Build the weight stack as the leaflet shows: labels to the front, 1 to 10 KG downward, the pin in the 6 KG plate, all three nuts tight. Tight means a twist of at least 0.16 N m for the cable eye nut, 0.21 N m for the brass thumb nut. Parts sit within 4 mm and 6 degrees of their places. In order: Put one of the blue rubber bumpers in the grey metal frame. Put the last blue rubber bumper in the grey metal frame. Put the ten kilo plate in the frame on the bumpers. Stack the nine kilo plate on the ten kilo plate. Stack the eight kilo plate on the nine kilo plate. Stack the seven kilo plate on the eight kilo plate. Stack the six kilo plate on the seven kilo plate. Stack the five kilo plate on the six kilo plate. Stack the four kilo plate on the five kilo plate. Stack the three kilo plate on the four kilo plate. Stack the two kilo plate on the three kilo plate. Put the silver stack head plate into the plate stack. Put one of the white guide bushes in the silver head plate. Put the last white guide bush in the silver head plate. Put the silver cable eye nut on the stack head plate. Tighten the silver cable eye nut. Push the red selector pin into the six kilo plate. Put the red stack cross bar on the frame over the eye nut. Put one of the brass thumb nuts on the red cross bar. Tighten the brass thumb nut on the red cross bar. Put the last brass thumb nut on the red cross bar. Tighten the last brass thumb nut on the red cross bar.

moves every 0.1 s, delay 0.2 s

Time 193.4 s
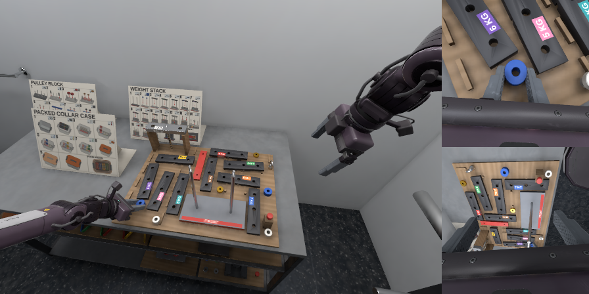C544 R566594340477595520486517402110e623535264 L417686356541576551577500437028e381576270

L515465498500506500500
L525458496500510500500
L532454497500512500500
L535452497500514500500
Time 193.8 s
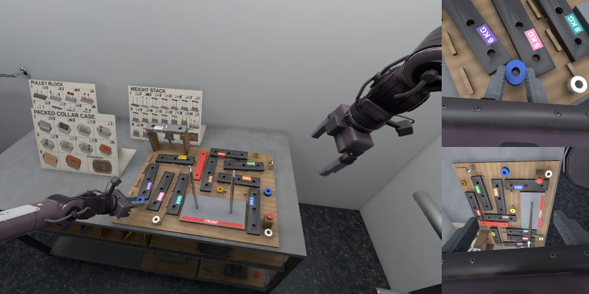C544 R566594340477595520486517402110e623535264 L421674356544576548574500432028e377568267

L536451496500514500500e499479503
L536451496500514500500e501480505
L535451496499514500500e503482509
L536451495499514500500e504483511
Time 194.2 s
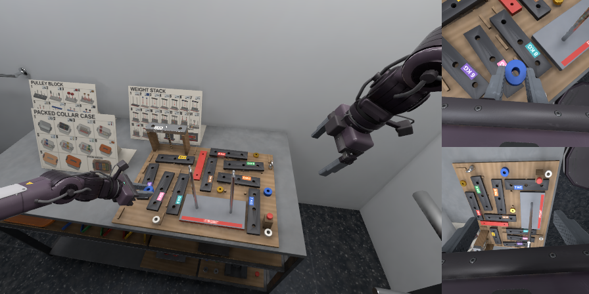C544 R566594340477595520486517402110e623535264 L435656355552576540561501421028e376561267

L536451496500514500500e507481513
L536451496500514500500
L537452495500514499500
L538456495500514499500
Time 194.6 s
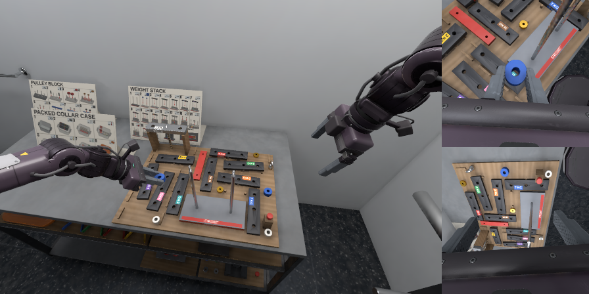C544 R566594340477595520486517402110e623535264 L452632353559576527540501408028e378551271

L539462495500515500500
L538472495500514500500
L530487496500510500500e518490520
L521498497500507500500
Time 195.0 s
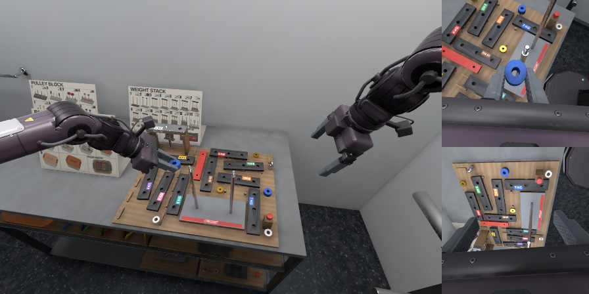C544 R566594340477595520486517402110e623535264 L467616351564576515522501402028e382546277

L510501498
L501500498500501499500
hold
hold
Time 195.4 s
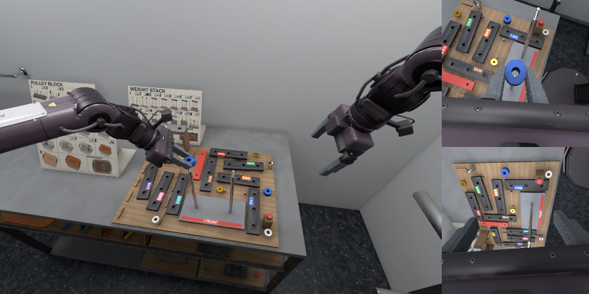C544 R566594339477595520486517402110e622535263 L477612349565576507510500401028e387543282

hold
hold
L499505500500500501500
L498512500
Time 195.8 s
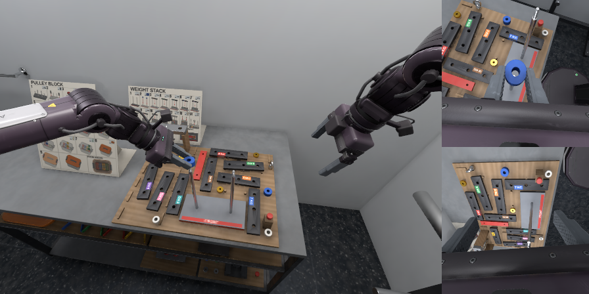C544 R566594340477595520486517402110e622535264 L477612350565576507510500401028e388543283

L498515499
L499515499
L499512499
L499509499
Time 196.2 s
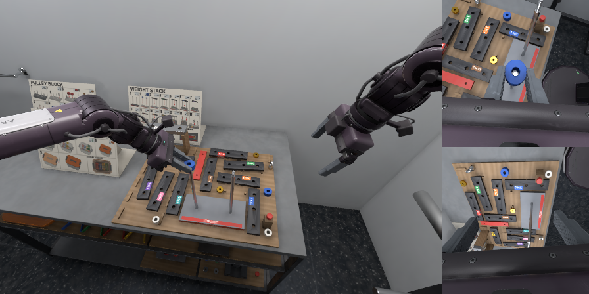C544 R566594340477595520486517402110e622535264 L476619350565576506510500400028e388545284

L499509498
L499512499
L500525499
L500533499e508511508
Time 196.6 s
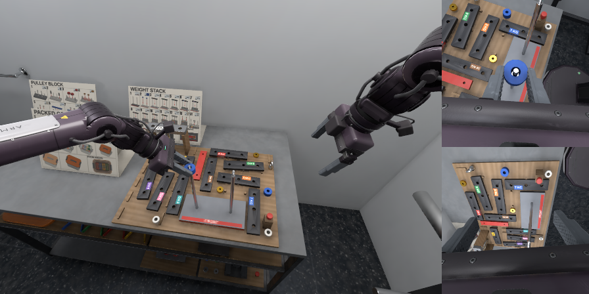C544 R566594340477595520486517402110e622535264 L476624350565576507510500401031e389548285

L499540499
L500544499
L500546499
L500545499
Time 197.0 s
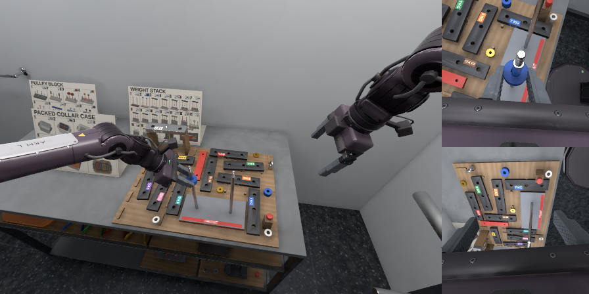C544 R566594340477595520486517402110e622535264 L476642350565576506510500400032e391555288

L499546499
L499546499
L500545499e517523509
L500543499
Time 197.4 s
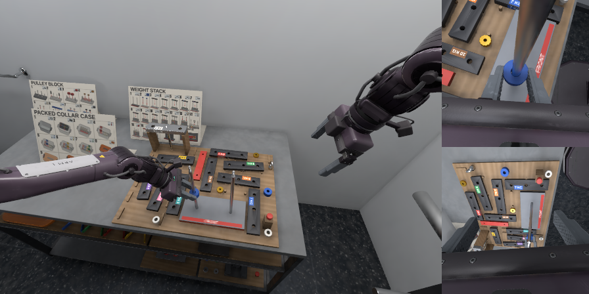C544 R566594340477595520486517402110e622535264 L476660350565576506510500400032e395563290

L499535499
L499526499
L499516499
L500509499
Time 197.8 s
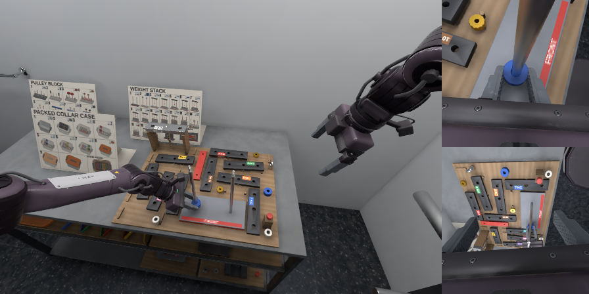C544 R566594339477595520486517402110e622535264 L476679350565576506510500400032e403575293

L499504499
hold
hold
hold
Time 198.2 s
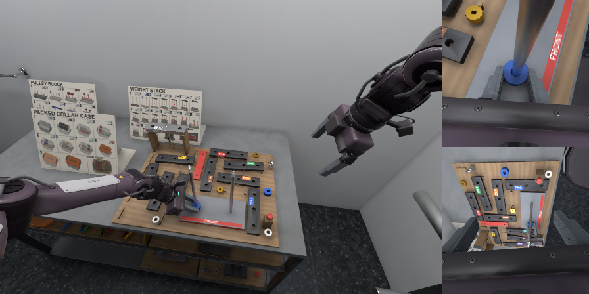C544 R566594339477595520486517402110e622535264 L476681350565576507510500401032e404577293

hold
hold
hold
hold
L499499499500500500512
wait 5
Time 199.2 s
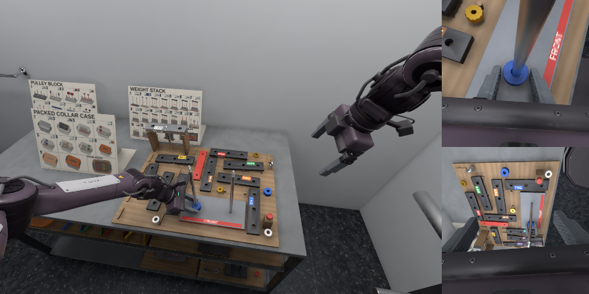C544 R566594339477595520486517402110e622535264 L476681350564576507510500401044e404577293

R498505500500501501460 L496494498
R496516504500503503460 L491485497
R494529509500505505460 L483474496500500501500
R492541513501507507460 L476465494501499503500
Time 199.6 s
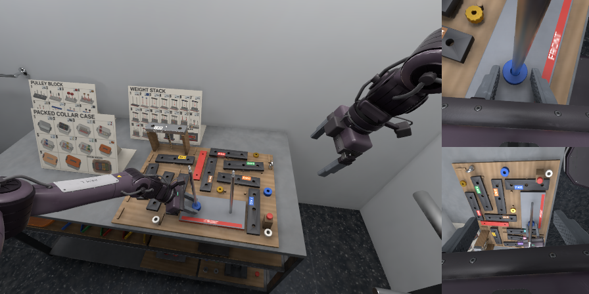C544 R565598341475595520484517403106e623536264 L474678349564576507510500401044e401575292

R491549515501509509460 L471459491501498504500e473468485
R490553516501510509471 L468456488501498506500e473466480
R490555518501510509500 L467454486502498507500e473468476
R490556518501510510500 L466454486502498507500e476470473
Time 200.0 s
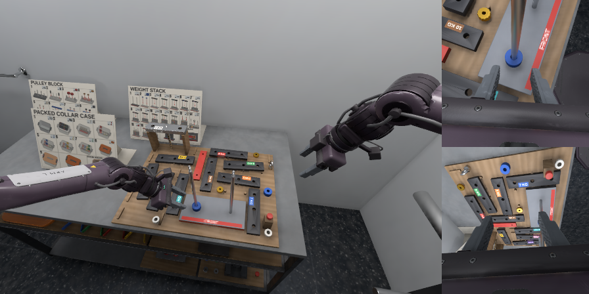C544 R562619348467591525469514406051e623542267 L462661346559580510513503401044e388561284

R491555518501510510500 L466455486501498507500e479474472
R491554518502510510500 L466454486501498507500e481476470
R490556518502510510500 L466454486502498507500e483480468
R491555518501510510500 L466455486502498507500e488484470
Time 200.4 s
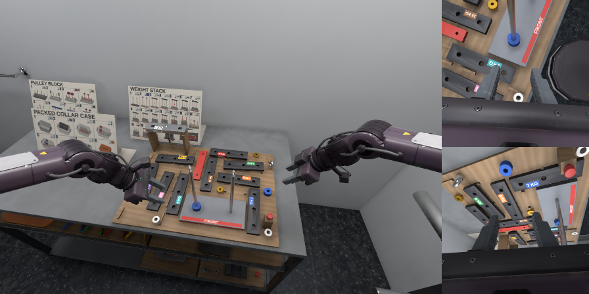C544 R558644357458585531454509412048e620549276 L447641341550586515516508402044e378549270

R491552518501509510500 L466454487501497507500
R492549516501509509500 L466454487501497508500
R493540513501508507500 L468456487501498507500
R495528509501505505500 L471460488501498506500
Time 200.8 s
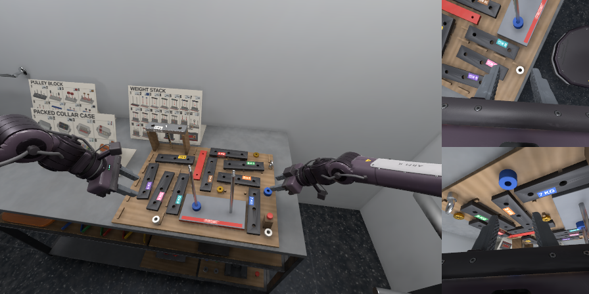C544 R554667365451578538441502419048e612562286 L432620336539590520519513403044e372544255

R497515505501503503500 L476467489501498505500
R498505501 L483476492500499504500
R500500500 L490486496500500503500
L496494498
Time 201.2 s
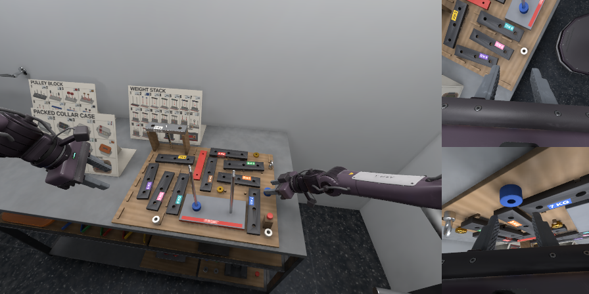C544 R553676368449576541437500423048e609569289 L422606332532592523520517404044e370544247

hold
hold
hold
hold
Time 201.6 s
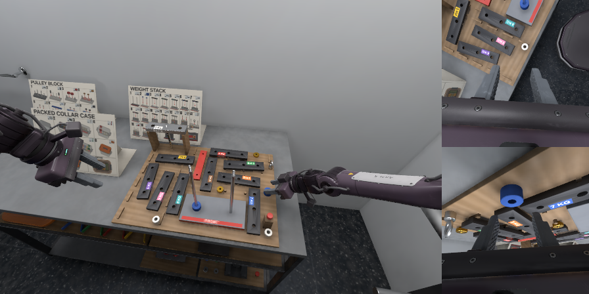C544 R553676368449576541437500423048e609569288 L421604331531592523520517404044e370543247

hold
R502499499
L501500499
hold
hold
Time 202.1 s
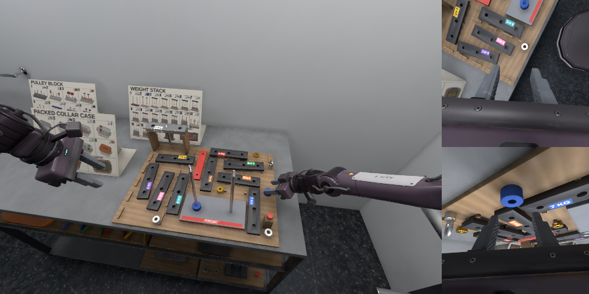C544 R553676368449576541437500423048e609569288 L421604331531592523520517404044e370543247

hold
R500508501
R500517502
R500517501501500500500
R501513500
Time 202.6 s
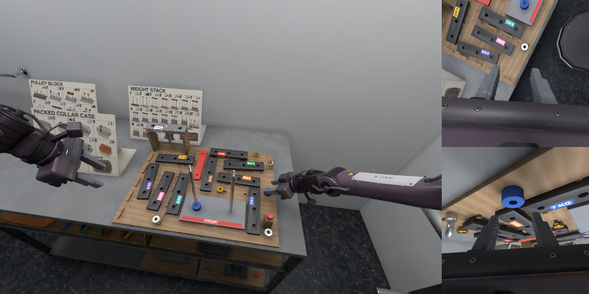C544 R553678369449576541437500423048e607572290 L421604331531592523520517404044e370543247

R501511499
R500509498500500500460
R500505499500500500460
R500501500500500500460
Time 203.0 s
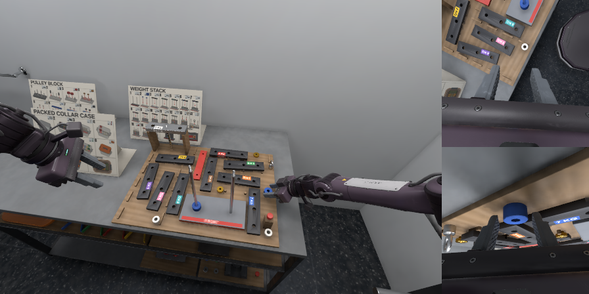C544 R553685369449575542437500423048e605576290 L421604331531592523520517404044e370543247

hold
R500499499500500500460
R501499499500500500466
R500497498
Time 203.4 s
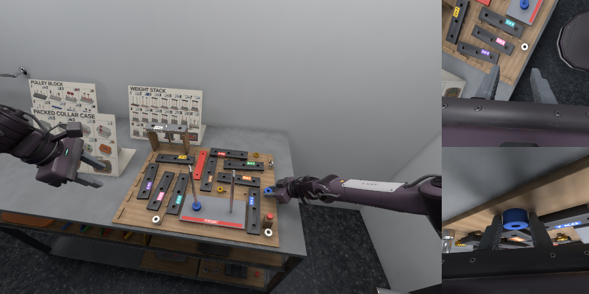C544 R553686369449575542437500422032e604576291 L421604331531592523520517404044e370543247

R499488498
R497477497501499500500
R489465493500494500500e508477499
R482456489500489500500e507471501
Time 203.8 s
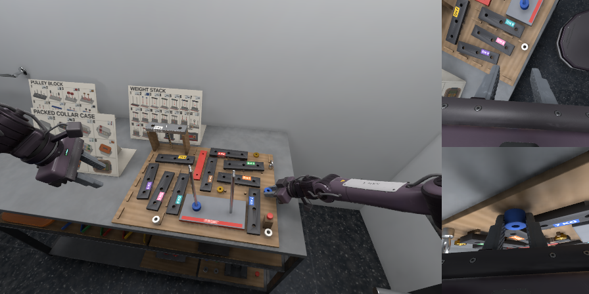C544 R553682369449575542437500422029e607573289 L421604331531592523520517404044e370543247

R477451486500487500500
R474450483500486500500
R473449483499485500500
R474449483499485500500
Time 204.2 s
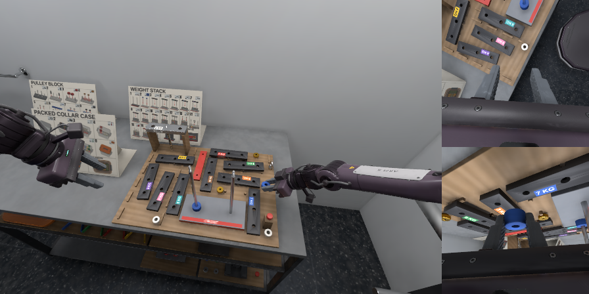C544 R544663364443575534450501413029e612561287 L421605331531592523520517404044e370543247

R474449484500485501500e500474501
R474449484500485500500
R473449483499485500500
R473448483499485500500
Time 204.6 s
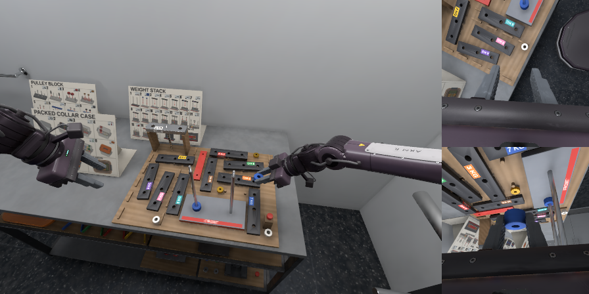C544 R533641357437575520470501404029e612549286 L421605331531592523520517404044e370543247

R473449482500484500500
R473452481500484500500
R472461481499485500500e486480510
R473474483499487500500e484483512
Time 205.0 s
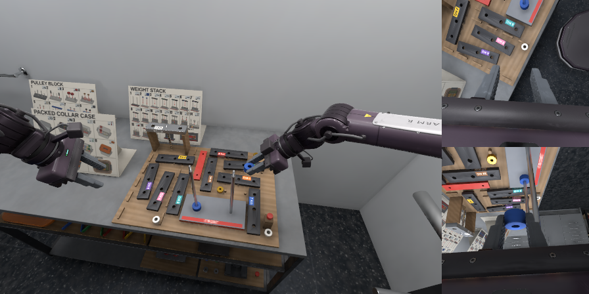C544 R520618350435575505494501400029e610541288 L421605331531592523520517404044e370543247

R481493488500492501500
R490508493500496501500
R497509497
hold
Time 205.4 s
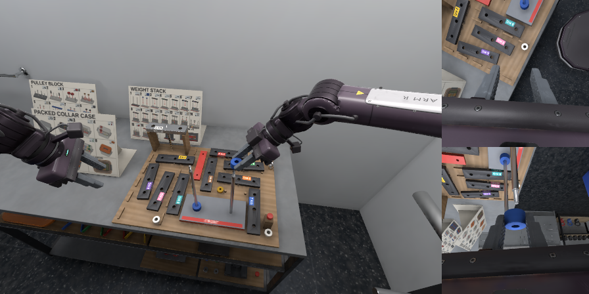C544 R511610345435576494509500400029e606537291 L421605332531592523520517404044e370543247

hold
hold
R501506498501500499500
R502513498
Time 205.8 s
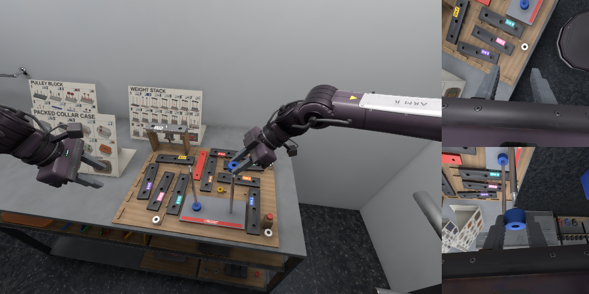C544 R510613344434575493510500401029e605538292 L421605331531592523520517404044e370543247

R501515498500500499500
R501514499
R501511499
R501508499
